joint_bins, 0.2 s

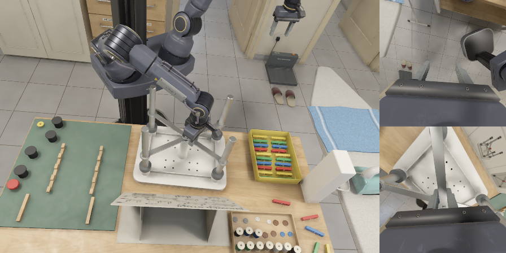R joints -5 52 17 77 -36 63 17, 551 -87 170, -1 1 -100, 31 -95 -1, 19. L joints 13 8 -23 77 -13 83 -63, 365 506 382, 0 0 -100, -46 -89 0, 65. Torso joints 581. Base. Camera 981 -544 1061, -44 43 -79, 57 81 13

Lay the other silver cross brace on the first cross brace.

129 130 127 129 127 125 128 17 128 128 128 128 128 128 128 151 128 128 128 128
